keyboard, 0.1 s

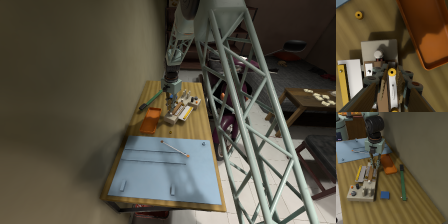R 20 666 775, 0 100 0, -75 0 66, 19. Camera 760, 0 68 74, 100 0 0

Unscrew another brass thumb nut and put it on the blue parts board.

> q9 x19
